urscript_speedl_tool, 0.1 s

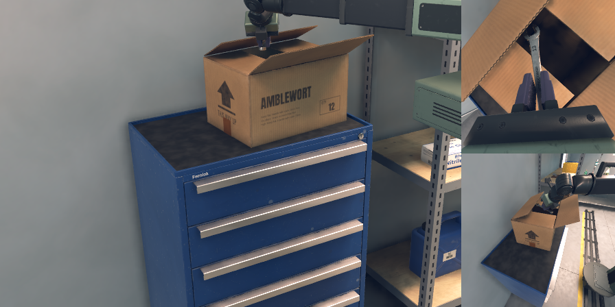R 82 429 1809, 9 79 60, 99 -1 -14, 12. Camera 730, -2 40 91, 100 5 0

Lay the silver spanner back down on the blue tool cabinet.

speedl(in_tool([-0.151, -0.087, -0.083, 0.35, -0.19, -0.51]), a=5)
rq_move(253)
